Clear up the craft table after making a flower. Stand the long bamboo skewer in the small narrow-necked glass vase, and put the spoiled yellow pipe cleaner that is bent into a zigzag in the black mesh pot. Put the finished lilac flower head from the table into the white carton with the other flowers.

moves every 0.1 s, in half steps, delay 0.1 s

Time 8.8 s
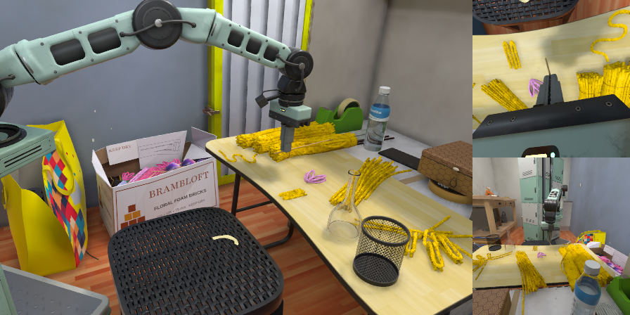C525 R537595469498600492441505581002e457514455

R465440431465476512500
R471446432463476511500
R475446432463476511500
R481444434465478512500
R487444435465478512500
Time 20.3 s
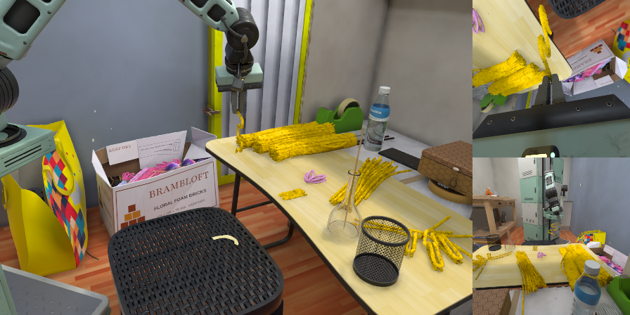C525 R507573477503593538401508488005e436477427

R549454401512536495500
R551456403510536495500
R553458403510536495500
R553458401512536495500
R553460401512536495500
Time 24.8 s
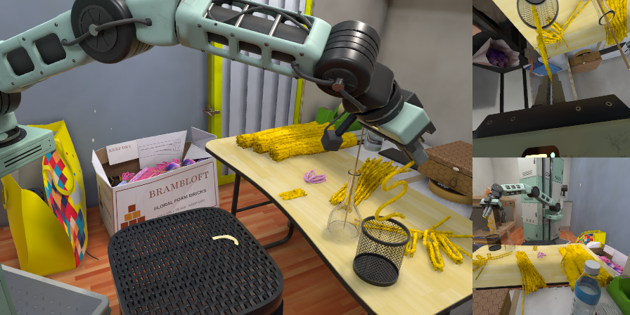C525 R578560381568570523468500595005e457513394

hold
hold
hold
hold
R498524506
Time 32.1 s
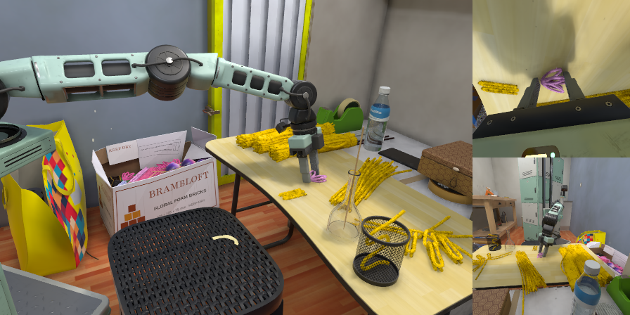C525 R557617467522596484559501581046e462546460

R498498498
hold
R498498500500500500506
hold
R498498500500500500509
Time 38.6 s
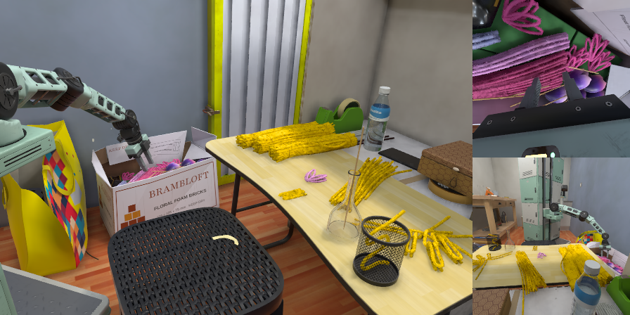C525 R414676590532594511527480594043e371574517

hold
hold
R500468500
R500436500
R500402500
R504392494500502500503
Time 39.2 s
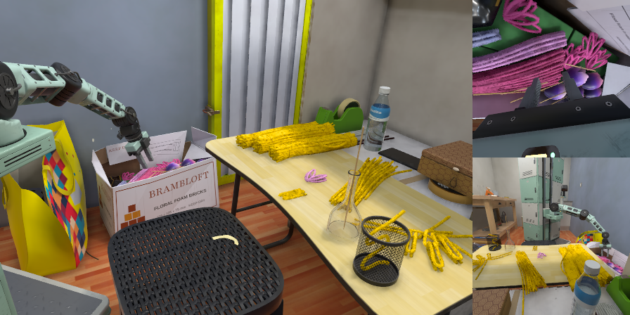C525 R414668590531594512527479594043e367562519

R513384489e472398506
R526386478498502500505e482402501
R539396465496502500500e494406496
R553402454496504500504e509404491
R564416444496506500500e519416489
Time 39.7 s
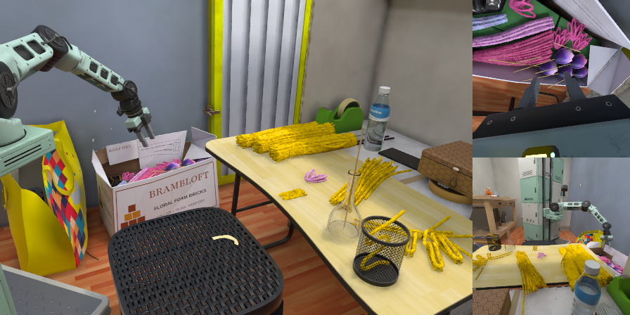C525 R420641585531594511528480594049e363537518

R572422439496506498500e527422488
R573430437496506498500e529430486
R575432435496506500504
R577434431494506500500
R577438433494506500500
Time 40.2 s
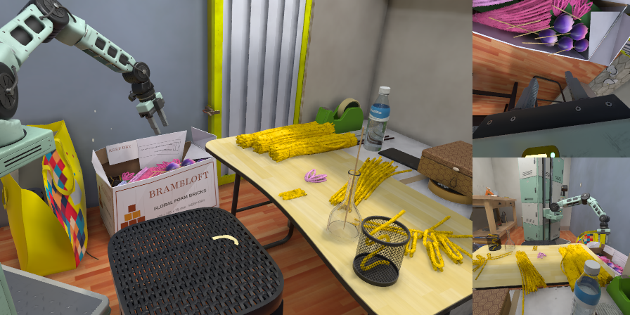C525 R439623570532594506533483593054e371518514

R577440433496506500500
R581440432496506498505
R581442430496506498500
R579446429494506500500
R583450428494508500500
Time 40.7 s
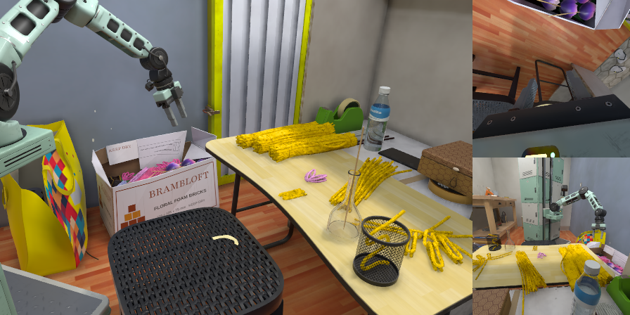C525 R459608553533594501537486592059e382506509

R583450428496508500504
R583454428496506500500
R585456426496506498500
R585462426494506498500
R585464426496508500505
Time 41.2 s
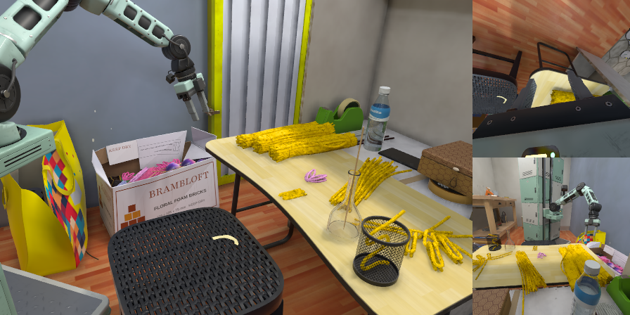C525 R480597535534594496542489590063e395500503

R588466424496508500500
R588470424496506498500e556502480
R588474422494506498500
R588478424494506500504
R588482420496508500500
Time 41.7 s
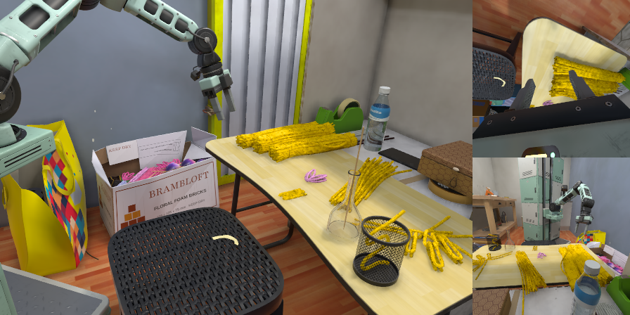C525 R502590516534594490547493588071e410500497

R588486422496506498500
R588490422496506498500
R590492422496506500505
R590498420496508500500
R590502422494506498500
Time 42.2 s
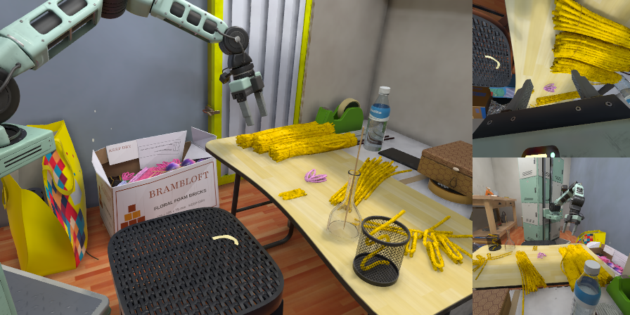C525 R525588496533593484552496585077e428506489

R588506422494506498500
R586508424496506498503
R588516422496508498500
R583526428496506498500
R571548437496506500500
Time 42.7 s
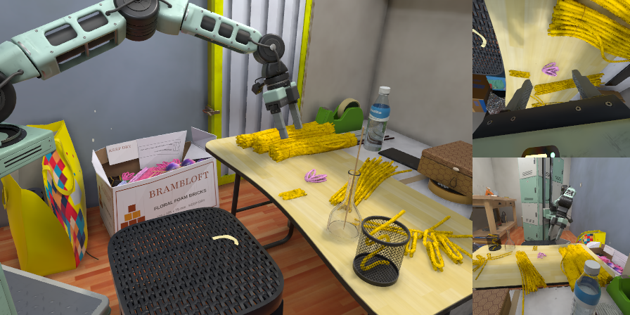C525 R548591477533592478558499582080e448520477

R556566450
R530568472
R515554487500500498500
R502530498
hold
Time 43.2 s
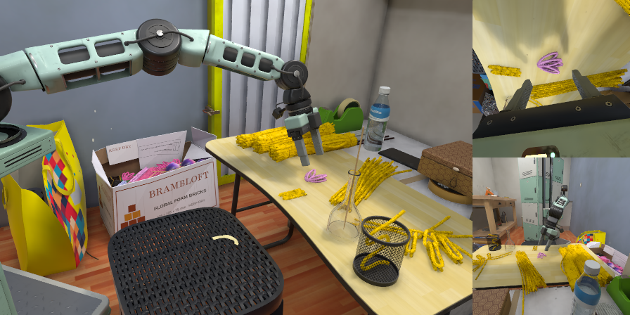C525 R558606468532592476559501580080e456535469

R498498502500500498500
hold
hold
R502520498500508500500
R502542500500516500500
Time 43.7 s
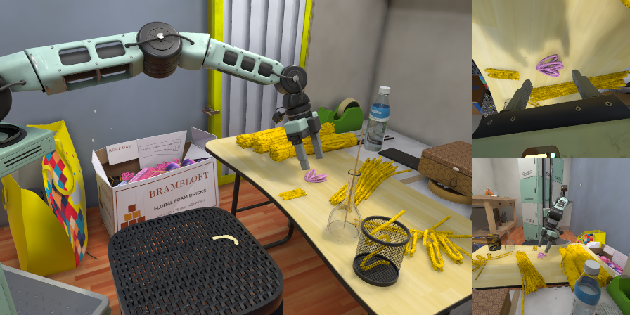C525 R558607468533591476560500580080e456536469

R502554500500516500500
R500540500
R500524498
hold
hold
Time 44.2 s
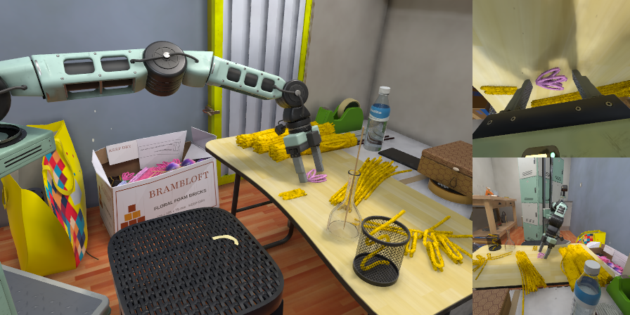C525 R558617468530591473566500575080e459546467

hold
R498466502496502496500
R496434504493504491500
R495412510489504487500
R495422508487506485500
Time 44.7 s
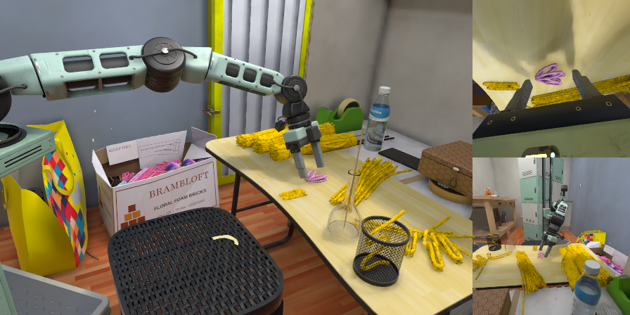C525 R558610469533589469567500574080e455539472

R498468506489504489500
R498516502494502494500
R496532498
hold
hold
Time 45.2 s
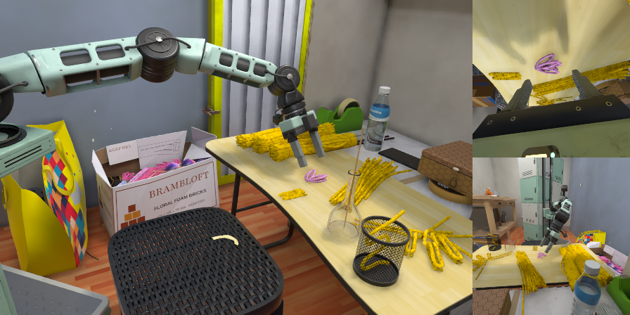C525 R558607470538585463569500572080e453539476

hold
hold
R503520490500498500500
R505542484500496500500
R505552484e506536494
R500542494e504534500
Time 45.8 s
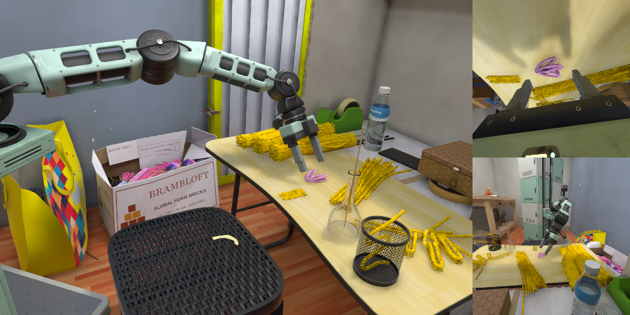C525 R558612468539585464568500573080e454543475

R500524498
R500508500
hold
hold
hold
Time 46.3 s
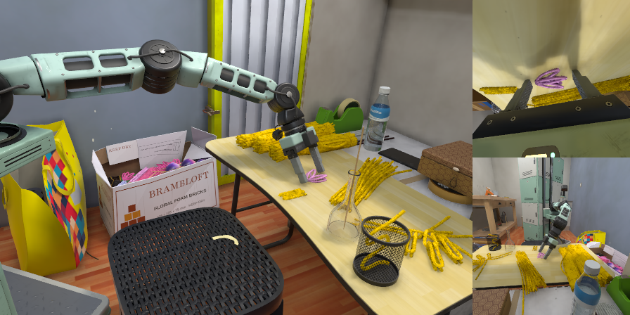C525 R559617468539585464568500574080e454546475

R498496500500500500460
R498496500500500500460
R498496500500500500460
hold
hold
R498498498500500500479
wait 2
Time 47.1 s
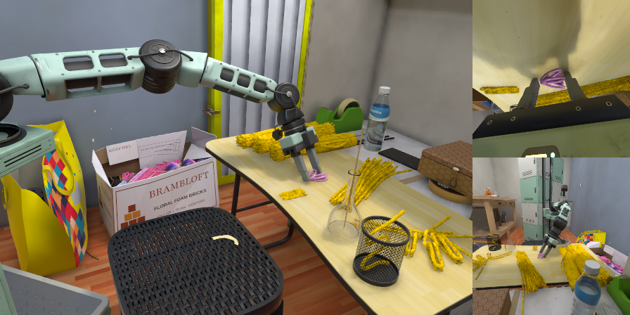C525 R559617468539585464568500574046e454545475

hold
hold
hold
hold
R500496500500500498496
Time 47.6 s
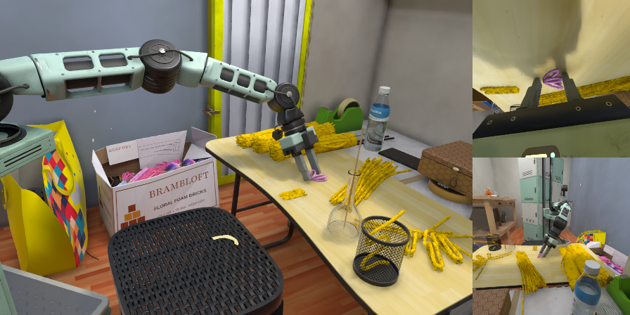C525 R559617468539585464568500574040e454545475

hold
hold
hold
R498470500
R498442500
R498430500
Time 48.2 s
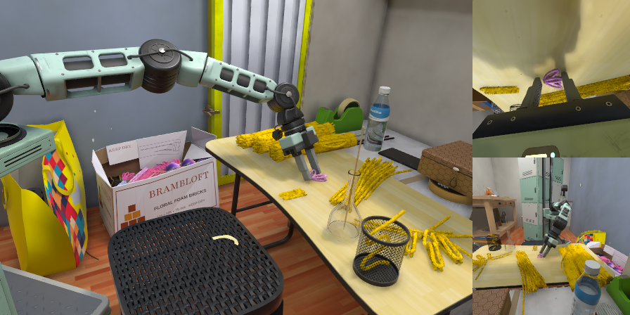C525 R559614468539585464568500574039e453542476

R498442498
R498466500
R498482500
hold
R500496500500500500500
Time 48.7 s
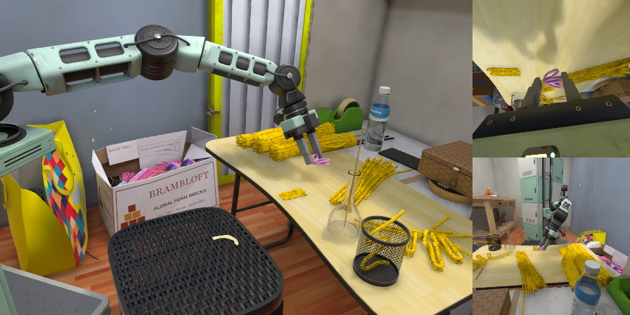C525 R559605468539585464568500574039e453537476

hold
hold
hold
R491474509500494500500
R480452525500486500500
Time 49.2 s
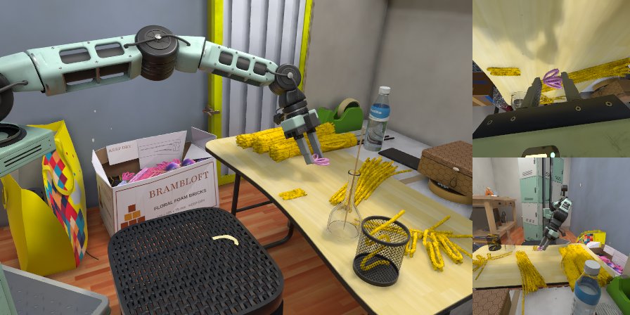C525 R559605468539585464568500574039e452536476

R462448551500474500500
R447468568500466500500
R438478582500460500500
R436482580500460500500
R436484580500458500500
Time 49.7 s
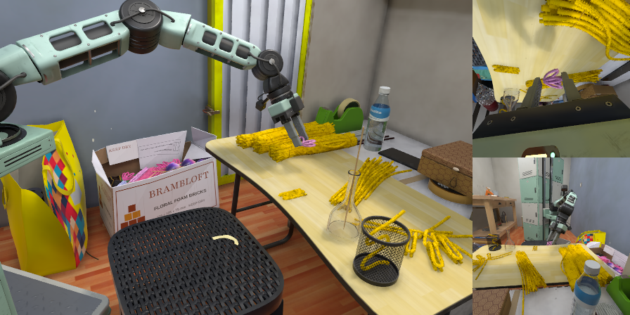C525 R548596483547585476546500589039e438518487

R434488582500458500500
R434490582500458500500
R434492580500460500500
R432494577500458500500
R431498575500458502500
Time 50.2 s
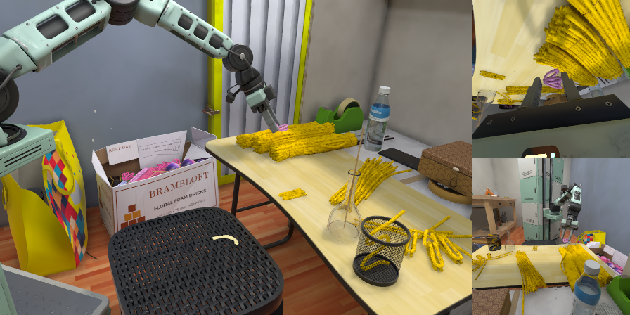C525 R531594503553585494511500599039e425504490

R428500577500458502500
R428502577500458500500
R429506573502460500500
R427508573502460500500
R425512571500460500500
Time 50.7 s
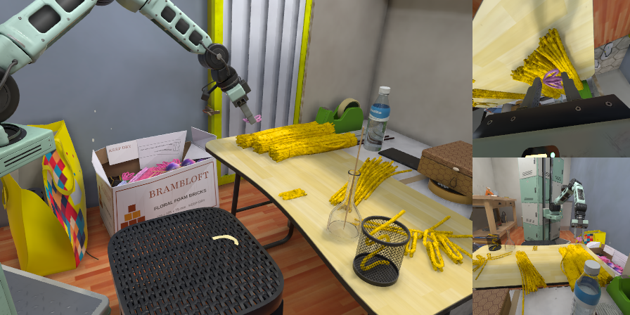C525 R514595523551585513475500597039e420494487

R423514571500458500500
R423518571500458500500
R423520569502458500500
R421524569500458502500
R421526567500458502500
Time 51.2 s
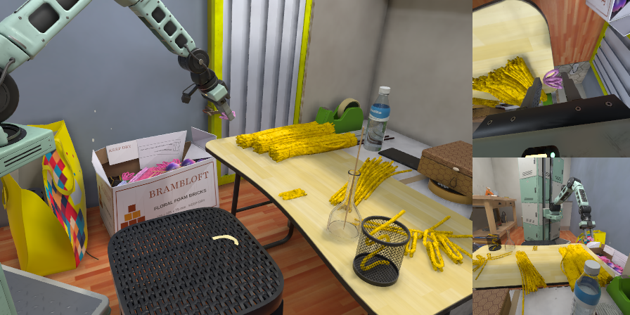C525 R494600541543585531442500581039e420492485

R417530566500458500500
R417534562502458500500
R415536564502458500500
R415538562500458500500
R411544562500458500500
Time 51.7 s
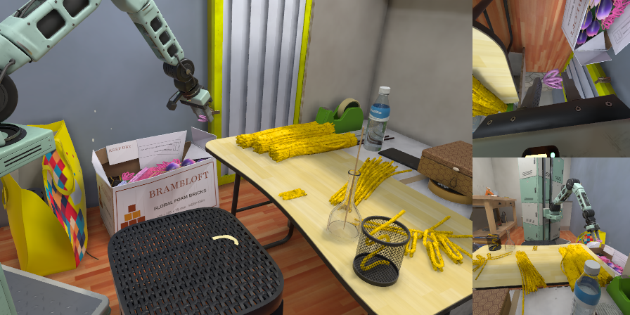C525 R474609557529585544416500555039e424496485

R412546558500458500500
R412550556502458502500
R412552556502458502500
R412556554502460500500
R408560552500460500500
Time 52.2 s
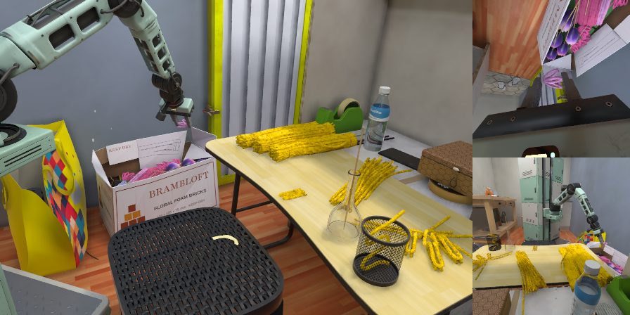C525 R452622572511585552402500521039e429508490

R408564550500460500500
R410568548500460500500
R415574544500462500500
R423582539502464500500
R436592532502470500500
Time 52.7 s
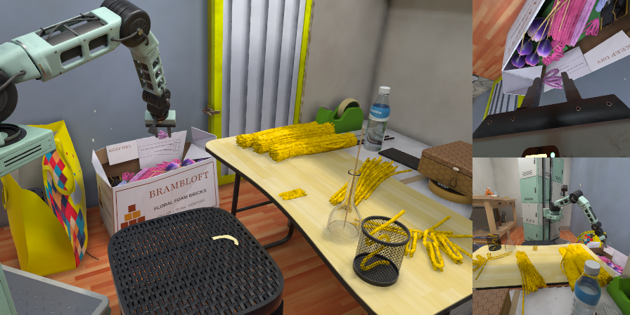C525 R429640585493585552401500486039e430529498

R448602524502478500500
R463608517500484500500
R475610510500490500500
R490598505
R496582502
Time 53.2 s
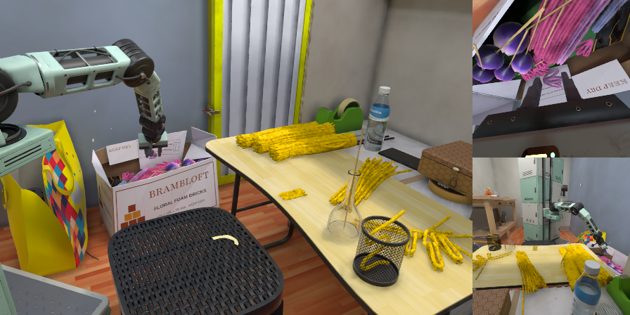C525 R419667590484585550404500470039e428557502

R500558500
R498544498
R500522500
hold
hold
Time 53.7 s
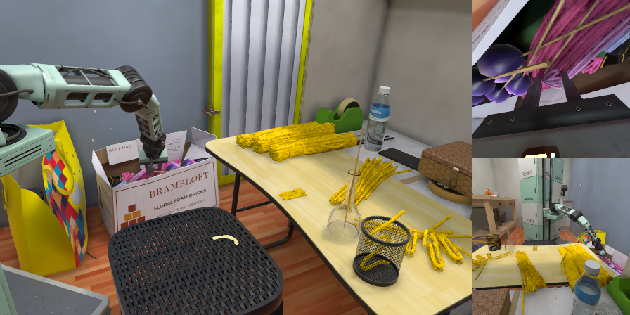C525 R419679590484585551404500471039e427568501

hold
hold
R498498500500498500527
hold
hold
R500498498
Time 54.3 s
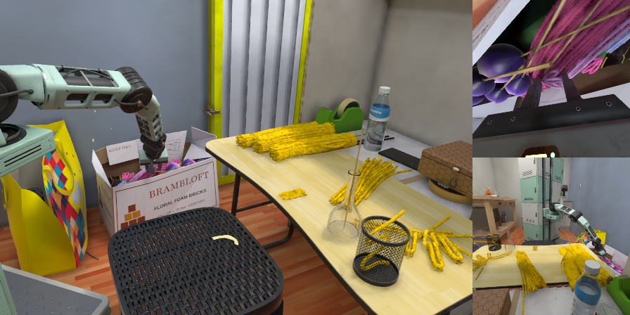C525 R419679590484585551405500470039e427568501

hold
hold
R500496500
R500478500
R500454500500500500505
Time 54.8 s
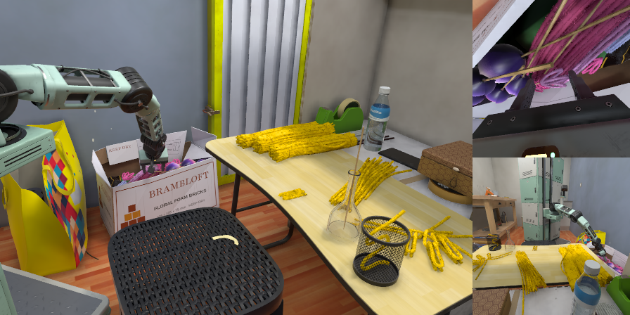C525 R419678590484585550405500470066e427567501

R498428498
R497414492500500498513
R495400486
R495396482500500500507
R493396479
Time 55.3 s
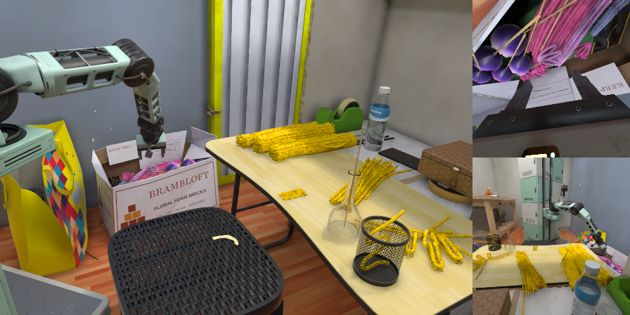C525 R418657587484585551405500470086e430543501

R495404482500500500504
R495420486
R497440488
R497466492
R498484498
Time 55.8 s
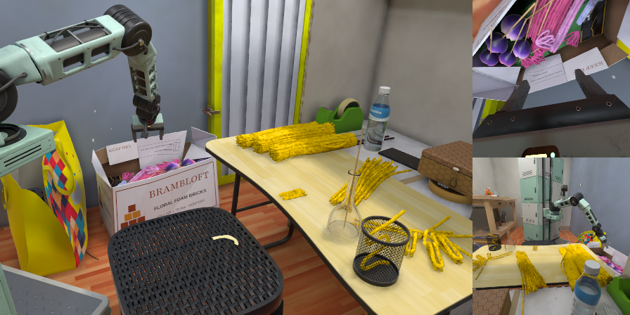C525 R417639584485585551405501470090e430526497

hold
hold
hold
hold
hold
